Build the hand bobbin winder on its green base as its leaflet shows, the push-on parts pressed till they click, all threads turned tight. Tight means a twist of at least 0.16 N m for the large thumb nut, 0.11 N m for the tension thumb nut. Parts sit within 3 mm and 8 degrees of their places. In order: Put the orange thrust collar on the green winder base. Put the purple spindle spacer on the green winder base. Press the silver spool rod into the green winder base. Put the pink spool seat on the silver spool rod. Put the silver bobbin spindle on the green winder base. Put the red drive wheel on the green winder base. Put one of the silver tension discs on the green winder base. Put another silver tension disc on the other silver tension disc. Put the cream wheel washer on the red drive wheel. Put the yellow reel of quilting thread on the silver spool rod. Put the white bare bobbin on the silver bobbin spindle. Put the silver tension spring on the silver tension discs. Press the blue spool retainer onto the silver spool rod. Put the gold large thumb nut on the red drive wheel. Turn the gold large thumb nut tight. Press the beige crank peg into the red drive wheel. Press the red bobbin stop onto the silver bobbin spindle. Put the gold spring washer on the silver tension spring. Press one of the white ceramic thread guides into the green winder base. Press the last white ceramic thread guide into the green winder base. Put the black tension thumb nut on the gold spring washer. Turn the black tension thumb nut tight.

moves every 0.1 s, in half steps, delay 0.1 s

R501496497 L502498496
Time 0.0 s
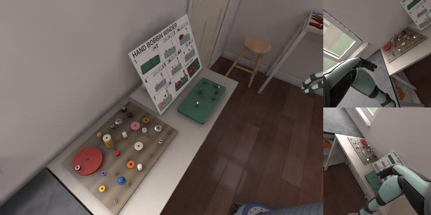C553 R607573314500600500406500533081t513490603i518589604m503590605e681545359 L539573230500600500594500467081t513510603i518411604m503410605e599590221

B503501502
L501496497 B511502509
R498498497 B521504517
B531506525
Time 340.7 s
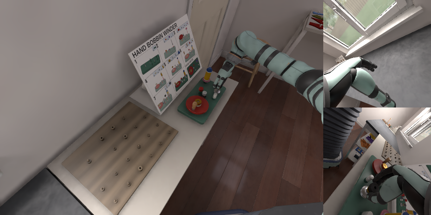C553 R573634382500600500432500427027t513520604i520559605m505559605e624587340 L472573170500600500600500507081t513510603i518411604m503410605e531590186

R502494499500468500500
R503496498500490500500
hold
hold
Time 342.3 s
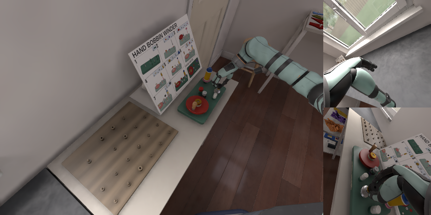C553 R573634383501600500400501490018t512525604i520555605m505554604e636593328 L472573170500600500600500507081t513510603i518411604m503410605e531590186

R499496498501602502500e521528448
R499496498501602502500t504519494m500493498e505534458
R499496498501602502500t503518494i499491497m500494498
R499496498502602499500t503517495i499492498e468546481
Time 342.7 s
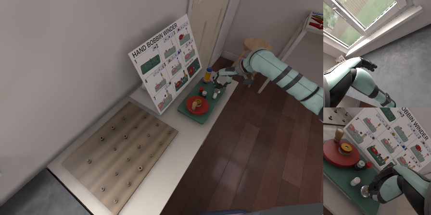C553 R573634382500600499423501564018t512524604i520555605m504554604e641600317 L473573170500600500600500507081t513510603i518411604m503410605e531590186

R499496498502604499500t503515495i499493498m500495498
R500496500502604499500t503514496m501496498
R500496500502604499500t503512497i499494499m501497499e402566506
R500496500502604499500m500497499
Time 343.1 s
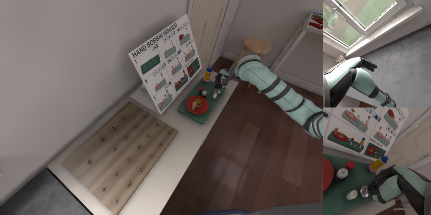C553 R573634382500600499491501600018t512524604i520555605m505554604e631610314 L472573170500600500600500507081t513510603i518411604m503410605e531590186

R500496500501604497500
R500496500501600497500t504512497i499496499m500497499
R500496500500582496500t504511498i499497499m500499500
R499496498498560497500t504509498i499498499e369510493
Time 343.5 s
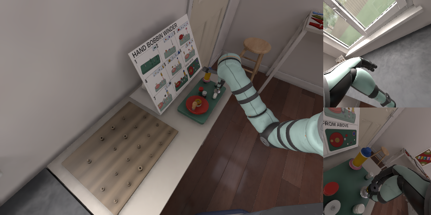C553 R573634383498600501564501577019t512523605i520554605m505554604e599625312 L472574170500600500600500507081t513510603i518411604m503410605e531590186

R501496497499534498500t504508498i500498499m500499500
Rt503506498i500498499m500499499
Rt503506498
Rt503510498i499496499m500497499
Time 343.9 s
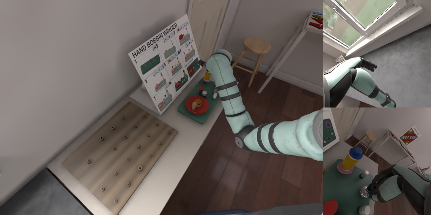C553 R573634382499600500583501555019t513523604i520555605m505555605e581626310 L472573170500600500600500507081t513510603i518411604m503410605e531590186

R502496499499498498500t502509498
R502496499499484498500t500503500i500499500m500499500
R502496499500466500500t500499500i500501500m500501500
R503496501501440502500t500498500i500501500m500502500
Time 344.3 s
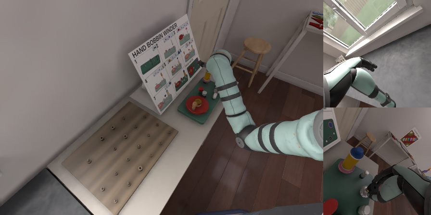C553 R573634382501600500580500560020t513523604i520556605m505555605e584626311 L472573170500600500600500507081t513510603i518411604m503410605e531590186

R503496501501416502500t500498500i500502500m500502500
R503496498501406502500t500498500m500502500e665458508
R502496496499404503500m500501500
R502496496497402502500
